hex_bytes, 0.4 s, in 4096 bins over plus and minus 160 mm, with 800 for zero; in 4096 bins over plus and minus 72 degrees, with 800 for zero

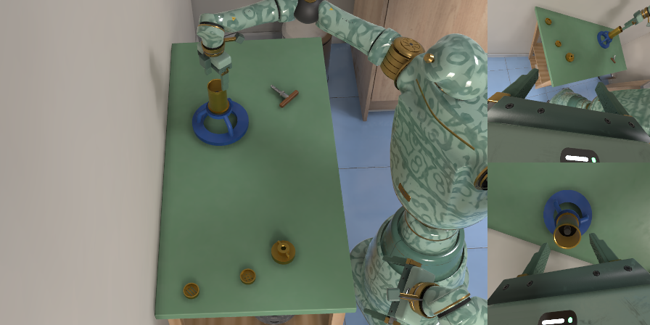R -140 1474 1402, -1 100 -1, 62 0 -79, 76. L 245 1308 617, -51 67 54, 39 -38 84, 110. Base. Camera 1698, -3 81 59, 100 4 0

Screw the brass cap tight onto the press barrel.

6E2B54576806810373476800800800800800800000800800800
